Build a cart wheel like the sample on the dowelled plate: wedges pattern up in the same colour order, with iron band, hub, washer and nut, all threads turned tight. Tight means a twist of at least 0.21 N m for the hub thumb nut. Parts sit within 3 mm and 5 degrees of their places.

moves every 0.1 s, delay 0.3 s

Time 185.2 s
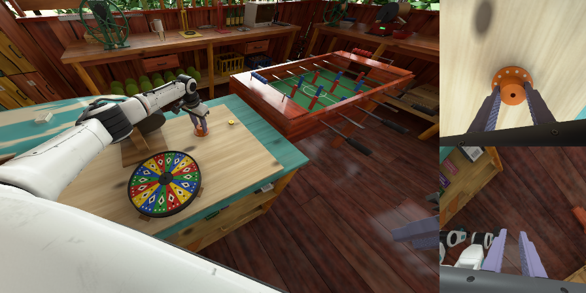C548 R602595263500600500592500460025e631533193 L475629394511598516418500557044e431556317 E518549

L488472470
L485476461
L483481456
L483485454
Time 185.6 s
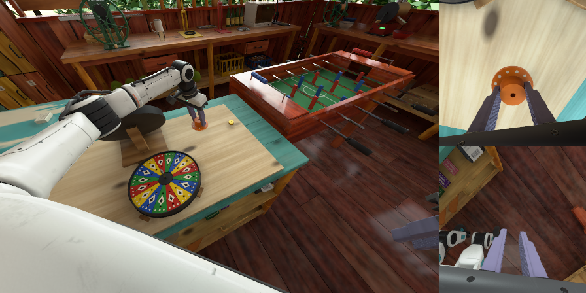C548 R602595263500600500592500460025e631533193 L473616390511598517418499557044e423551317 E518549

L482487454
L482489454
L482492453e465490477
L482496452
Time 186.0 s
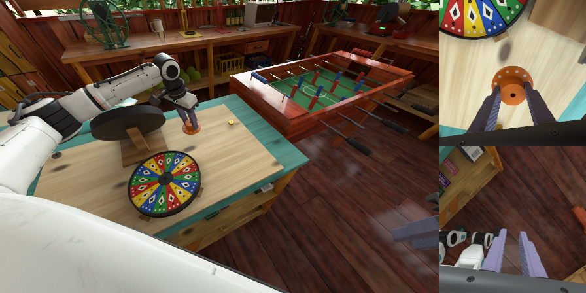C548 R602595263500600500592500460025e631533193 L466607372511598518418499557044e404550310 E518549

L482498452
L482499452
L481500452
L481501452
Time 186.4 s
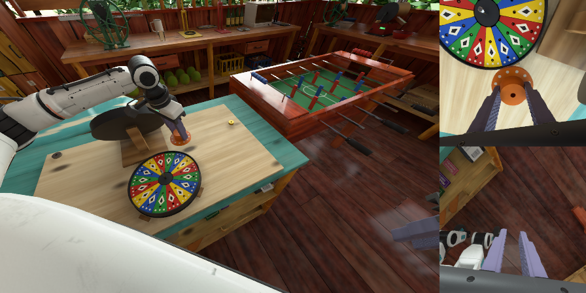C548 R602595263500600500592500460025e631533193 L458603352511598518418499557044e388547300 E518549

L483502455
L488507466
L492512479
L496509490
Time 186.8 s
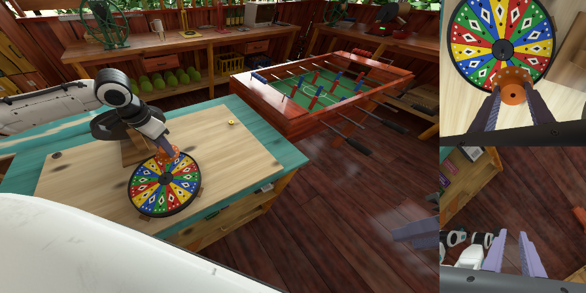C548 R602595263500600500592500460025e631533193 L450603331511598517418499557044e376542286 E518549

L499503497
hold
hold
L500504500
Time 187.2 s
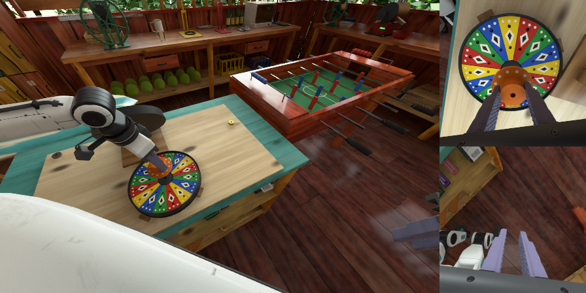C548 R602595263500600500592500460025e631533193 L446606320511598517418500557044e370538278 E518549

L499507500
L500508500
L500508499
L500513500
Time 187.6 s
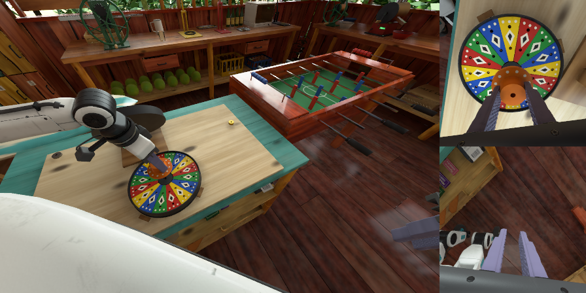C548 R602595263500600500592500460025e631533193 L446607320511598516418500557044e370538278 E518549

L500520500
L500525500
L500526500
L500522500
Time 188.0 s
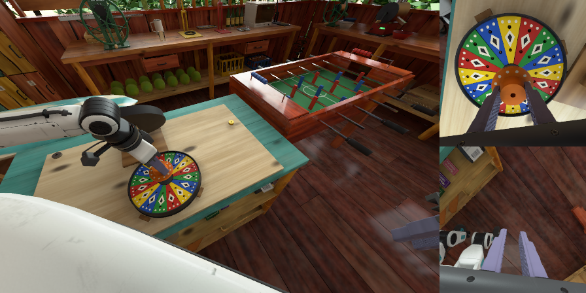C548 R602595263500600500592500460025e631533193 L446612320511598516418500557044e371539278 E518549

L500516500
L500508500
L500502500
hold
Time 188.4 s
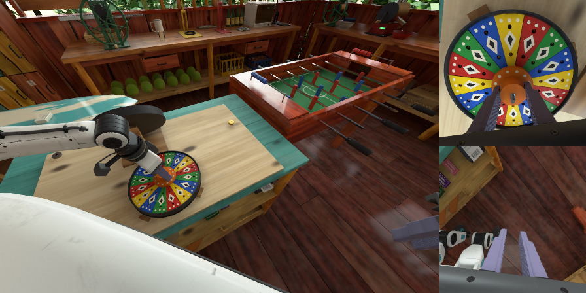C548 R602595263500600500592500460025e631533193 L446623320511598516418500557044e371542279 E518549

hold
L500500500500500499518
hold
L500501500500500500500
hold
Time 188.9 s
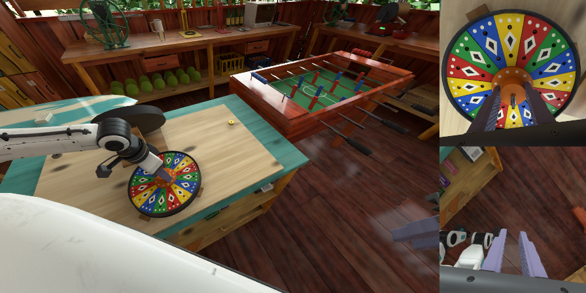C548 R602595263500600500592500460025e631533193 L446624320511598516418500557044e371543279 E518549

L500493500
L500479500
L500465500
L500454500
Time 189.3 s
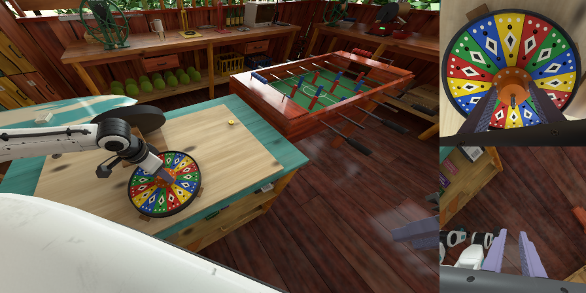C548 R602595263500600500592500460025e631533193 L446624320511598516418500557062e371542279 E518549

L500447500
L500445500
L498446501
L494447502500498500500
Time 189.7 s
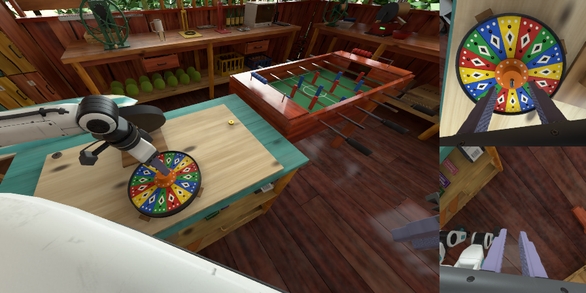C548 R602595263500600500592500460025e631533193 L446607320511598517418500557062e370539278 E518549

L482456505500494501488
L464472508499490502500
L451486512499487502500
L445495513500485501500
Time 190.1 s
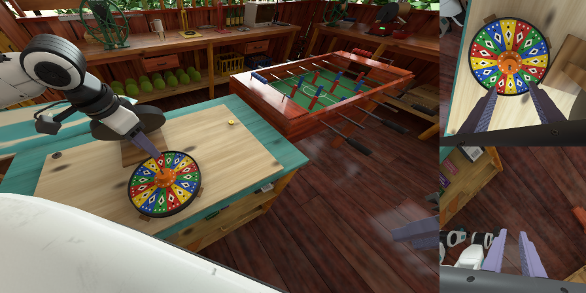C548 R602595263500600500592500460025e631533193 L444584321511598517416500555062e370536278 E518549

L444499513501484502500e488490464
L445500513502484502500
L446500514502484502500
L445501513502484502500
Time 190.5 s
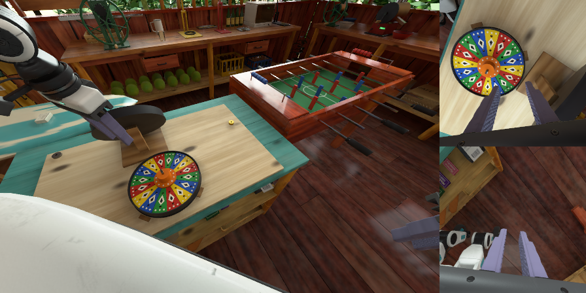C548 R602595263500600500592500460025e631533193 L422578326505598518407498537050e366530266 E518549

L445500514502484502500
L444500513502485502500
L445500513503485502500
L445500513503484502500e499501493
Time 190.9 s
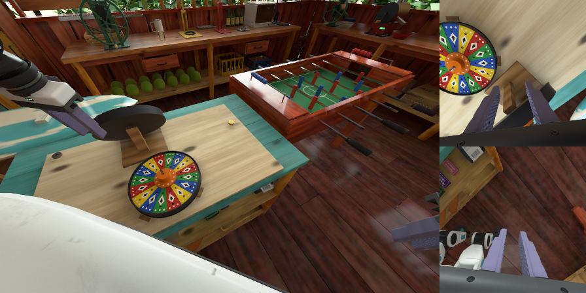C548 R602595263500600500592500460025e631533193 L398578332499598521401496513050e363527254 E518549

L445499514503484501500
L446500514503485501500
L446500513504485502500
L445499514504485502500
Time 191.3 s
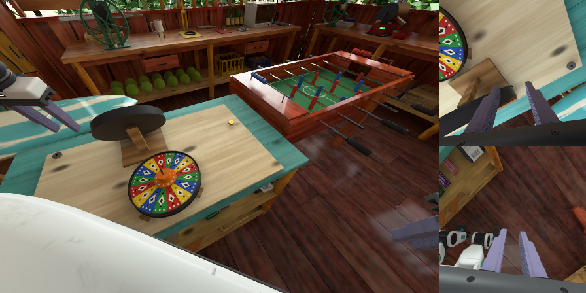C548 R602595263500600500592500460025e631533193 L374578338492597523401494489050e363526250 E518549

L445499514504485501500
L446500514505485501500
L446500515505485501500
L445499515505485501500
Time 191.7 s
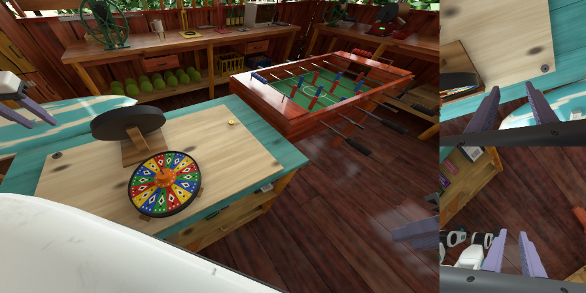C548 R602596263500600500592500460025e631533193 L349578344485596525406494467050e363526252 E518549

L447505514505485501500
L451515513505486501500
L462528511505489501500
L477542508503494501500
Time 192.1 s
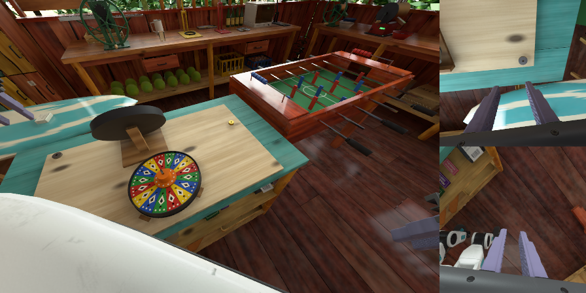C548 R602596263500600500592500460025e631533193 L325578349480594528416498446050e364528260 E518549

L490551504
L498555503501499501500
L500555501
L501554500
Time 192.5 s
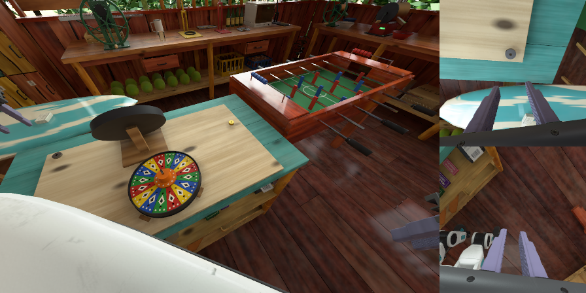C548 R602596263500600500592500460025e631533193 L311593353476592529424500435050e366532268 E518549

L501547500
L501535500
L500521500
L500508500
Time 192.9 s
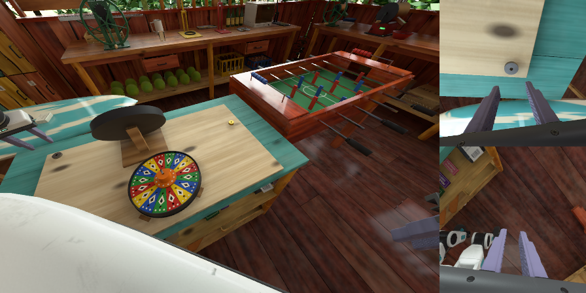C548 R602596263500600500592500460025e631533193 L311617353475592530424500435050e367535271 E518549

hold
hold
L500500500
L499505501
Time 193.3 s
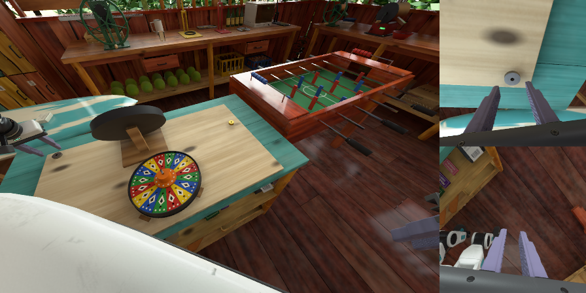C548 R602596263500600500592500460025e631533193 L311624353475592530424500435050e369539274 E518549

L497514503
L497519503
L499520502
L499514500
L500506500
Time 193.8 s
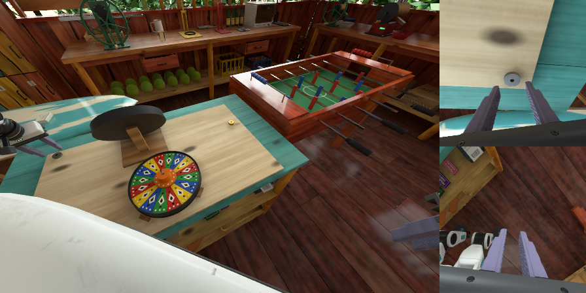C548 R602596263500600500592500460025e631533193 L310627354475592530424500435050e370541277 E518549

L500501500
hold
L500500500500500500460
L500500500500500500460
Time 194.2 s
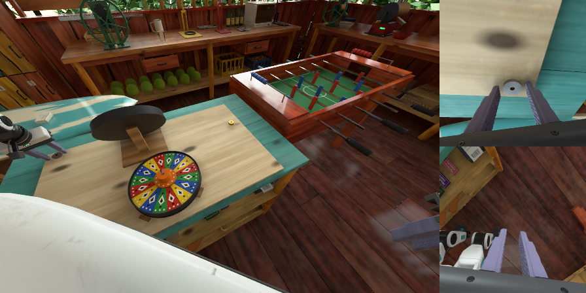C548 R602596263500600500592500460025e631533193 L310633354475592530424500435050e372545279 E518549

L500500500500500500460
hold
L500500500500500500467
hold
L500494500
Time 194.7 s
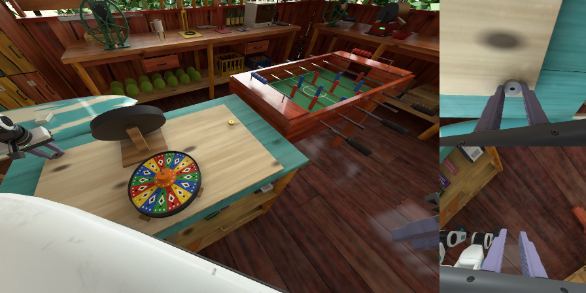C548 R602596263500600500592500460025e631533193 L310633354475592530424500435033e372545280 E518549

L500483500
L502473499500501500500
L506467498499502500500
L516470496498506499500
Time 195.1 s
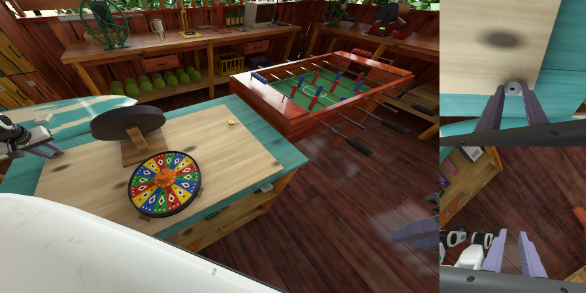C548 R602596263500600500592500460025e631533193 L310631354475592530424500435032e372545279 E518549

L529479493497511499500
L539486491496515499500
L543491489495516499500e492487478
L543494489495516498500
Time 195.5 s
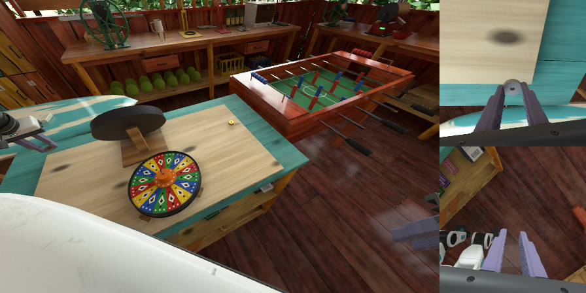C548 R602596263500600500592500460025e631533193 L315619353477593529420499440032e368537272 E518549

L543495490496516498500
L543495490496517498500
L544495489496517498500
L544495489497517498500
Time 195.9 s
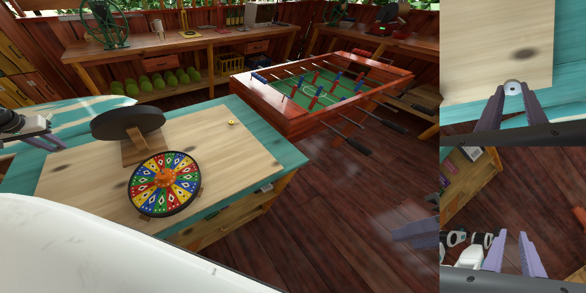C548 R602595263500600500592500460025e631533193 L333615348484595528408496460032e364529261 E518549

L543494490498517498500
L543494490498516498500
L543494490498516498500
L542494490498517498500
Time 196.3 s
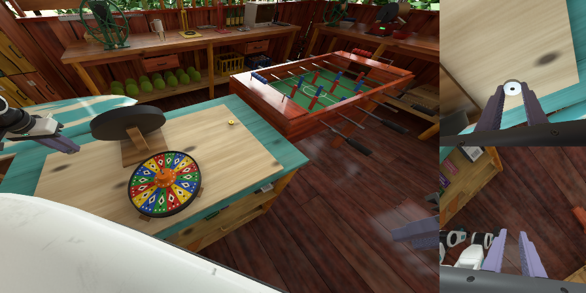C548 R602595263500600500592500460025e631533193 L352612344493596526401497486032e364525255 E518549

L543494490498517498500
L543494490499517498500
L542494490500516498500e499503494
L543494489500516497500e499504495
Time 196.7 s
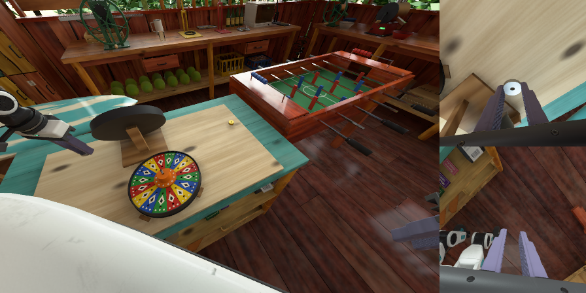C548 R602595263500600500592500460025e631533193 L371609339501597525401499511032e363522251 E518549

L543495490500517497500e500501500
L543496490500517498500
L543497490501517498500
L542497489501516497500
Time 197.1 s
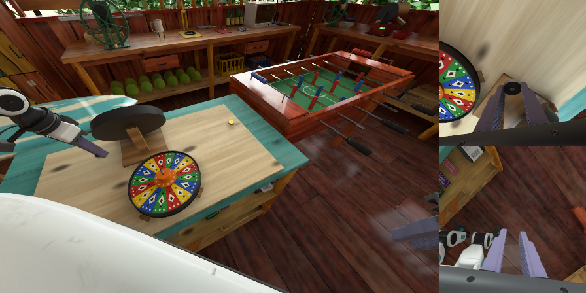C548 R602595263500600500592500460025e631533193 L390607334510597523406501535032e363523249 E518549

L542498490502516497500
L543498490502517498500
L543499490502517498500
L543500489502516497500
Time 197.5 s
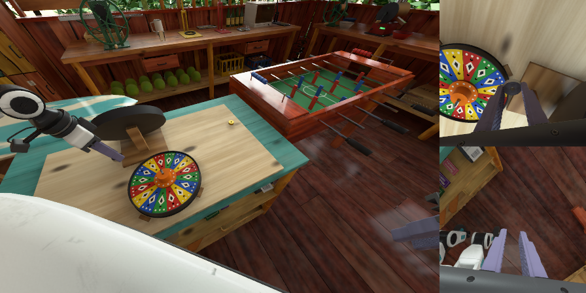C548 R602595263500600500592500460025e631533193 L409605330518596521418503558032e363523250 E518549

L542500489503516497500
L542499490504516497500
L543499490504516497500
L537503491503514497500
